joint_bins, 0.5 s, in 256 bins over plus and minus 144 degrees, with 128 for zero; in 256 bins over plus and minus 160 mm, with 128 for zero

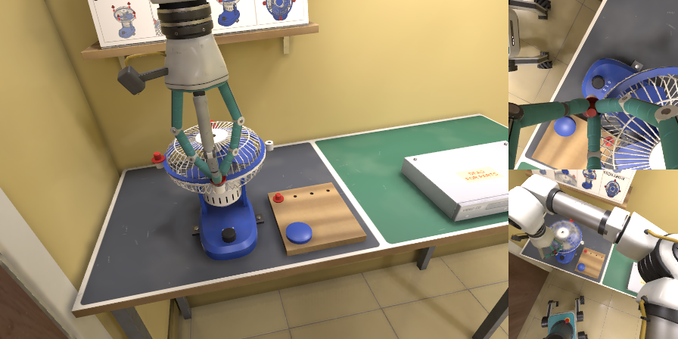R joints 84 36 -90 92 -96 87 -97, 527 -92 196, 1 -1 -100, 89 -45 1, 8, tips 0 -11 199, 8 4 199, -8 6 199. Torso joints 419. Base. Camera 182 62 454, 69 -45 -57, -59 -80 -8

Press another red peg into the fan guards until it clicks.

128 128 128 128 128 128 128 0 128 128 128 128 128 128 128 128 128 128 128 128 128
